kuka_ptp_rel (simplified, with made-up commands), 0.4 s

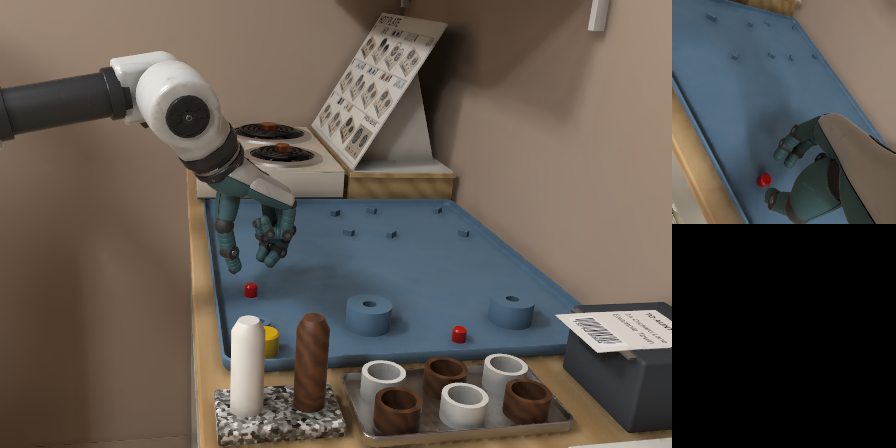R joints 17 48 80 57 -64 -18, 497 -520 55, 0 0 -100, 99 16 1, 30, tips 15 24 125, 24 69 125, 6 69 125, -10 40 66, -21 39 60. Torso joints 423. Base. Camera 136 -1229 369, 53 78 -32, 84 -54 6

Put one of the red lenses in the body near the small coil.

PTP_REL {A1 0.12, A2 -0.06, A3 -0.34, A4 0.07, A5 0.08, A6 -0.29}
GRIP(29.8)
